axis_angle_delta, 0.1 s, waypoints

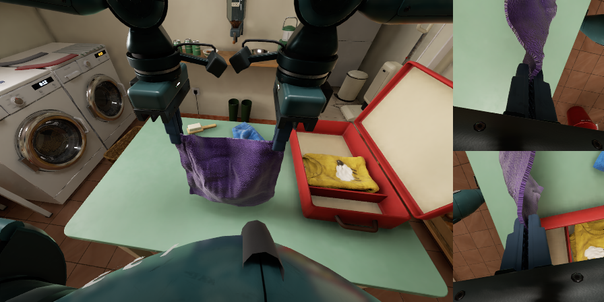R 353 -50 291, 0 1 -100, 100 1 0, 3. L 348 148 285, 0 0 -100, -100 -1 0, 3. Base. Head 9 46. Camera 109 12 507, 69 10 -72, 15 -99 0

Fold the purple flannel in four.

right position: 0.7 0.4 -0.1; rotation: 0.68 0.25 -0.69 0.6; gripper: 0.1
left position: 0.7 0.4 0.0; rotation: 0.30 -0.72 0.62 0.2; gripper: 0.0
base: 0.0 0.0 0.0
head: -0.2 0.0
